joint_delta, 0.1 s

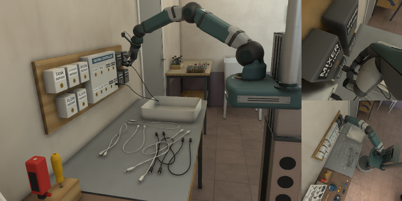R joints 23 49 58 47 83, 757 -256 354, 49 44 -75, 1 -86 -50, 2, tips 18 34 106, 18 57 108, 7 45 63. Torso joints 757. Base. Camera 173 1135 566, 28 -92 -28, -96 -28 -5

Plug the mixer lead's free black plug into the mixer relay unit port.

R498512476513501498t500505497i501493496m500500500 B500500500
